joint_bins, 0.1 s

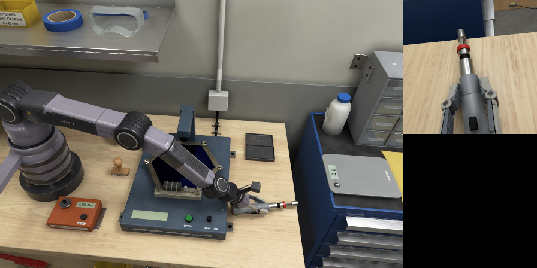R joints 10 88 44 94 18 71, 729 -63 28, 76 18 -63, 24 -97 0, 27. Camera 594 -647 887, -7 72 -69, 100 10 0

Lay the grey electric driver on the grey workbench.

128 130 126 127 128 129 0
